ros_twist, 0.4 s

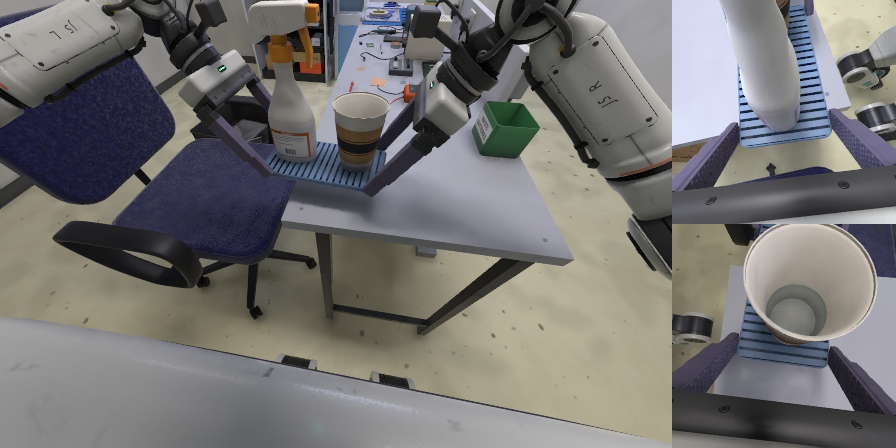R 496 -7 821, 4 50 -87, 100 -9 -1, 120. L 512 189 820, -6 -58 -81, -100 9 1, 120. Camera 144 12 1093, 59 10 -80, 16 -99 0

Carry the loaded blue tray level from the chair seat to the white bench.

right_twist: {linear: {x: 0.131, y: -0.155, z: -0.043}, angular: {x: 0.01, y: 0.01, z: 0.08}}
right_gripper: {position: 0.103}
left_twist: {linear: {x: 0.116, y: -0.154, z: -0.042}, angular: {x: -0.02, y: 0.00, z: 0.08}}
left_gripper: {position: 0.103}
